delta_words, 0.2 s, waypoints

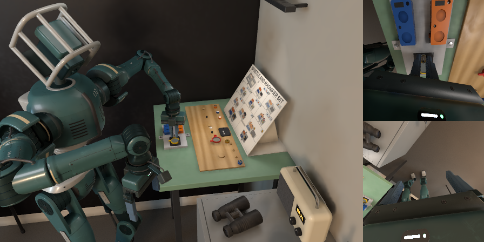R -127 644 609, 0 100 0, -43 0 -90, 110. L -71 869 1249, 0 100 0, 99 0 -16, 13. Base. Camera 904, -2 54 84, 100 4 0

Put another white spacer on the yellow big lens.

L right 0 open 19 B500500500
